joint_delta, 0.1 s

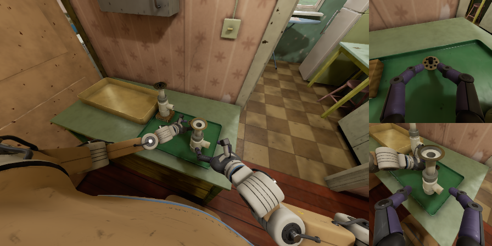R joints 38 19 -89 130 38 -75 111, 345 24 195, 64 53 -56, 64 -77 0, 79, tips 0 -48 146, 0 47 146. L joints 23 26 -54 84 11 -31 131, 547 181 44, 84 -21 -50, -24 -97 0, 26, tips 0 21 146, 0 -21 146. Torso joints 561. Base. Head 21 50. Camera 89 28 626, 60 23 -77, 36 -93 0

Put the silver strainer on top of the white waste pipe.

R499500501500499500500500t500500500i500500500 L506492499483498507499501t500500500i500499500 B500500500
